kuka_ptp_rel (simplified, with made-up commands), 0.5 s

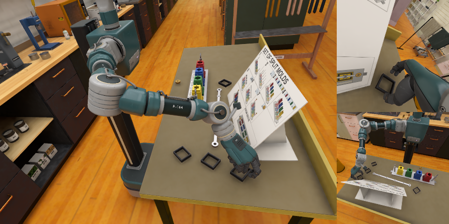R joints 100 60 -123 85 57 -51 77, 621 -411 890, 0 0 -100, 83 -55 0, 58, tips 15 10 124, 24 83 126, 7 83 125, -10 40 66, -21 39 59. Torso joints 691. Base. Camera 551 -836 1481, -27 73 -62, 96 23 -14

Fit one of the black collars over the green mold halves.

PTP_REL {A1 -4.23, A2 0.03, A3 3.40, A4 -0.92, A5 -2.06, A6 0.29, A7 0.47}
GRIP(58.0)
